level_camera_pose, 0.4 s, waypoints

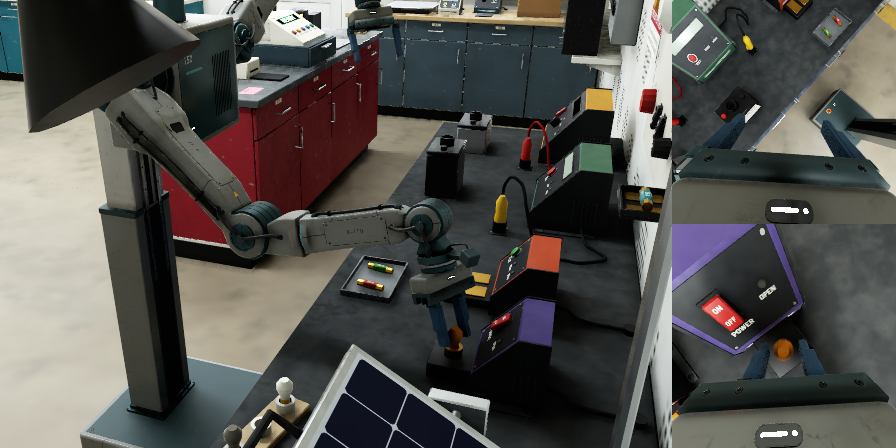R 207 678 995, 23 92 -31, -79 -1 -62, 42. L 113 348 1832, 20 90 -39, -95 8 -31, 110. Camera 1611, 0 42 91, 100 0 0
R552670499523592469421499438042 L528587708520590461405508469110

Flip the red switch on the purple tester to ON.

R552660501522593469421498438042
